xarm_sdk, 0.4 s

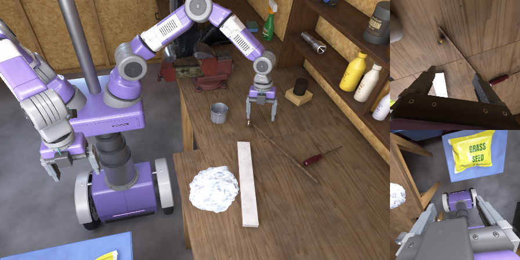R 496 2 269, 0 0 -100, 0 -100 0, 94. L 244 650 112, 21 3 -98, 47 88 12, 86. Camera 991 219 886, -68 14 -72, 21 98 0
right.set_servo_cartesian([496.1, 1.6, 269.3, 180.0, 0.0, 0.0])
right.set_gripper_position(850)
left.set_servo_cartesian([244.0, 650.5, 112.4, 172.8, 9.9, 150.8])
left.set_gripper_position(776)

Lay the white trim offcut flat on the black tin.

right.set_servo_cartesian([496.1, 1.6, 269.4, 180.0, 0.0, 0.0])
left.set_servo_cartesian([287.9, 596.4, 101.6, 178.2, 22.2, 161.7])
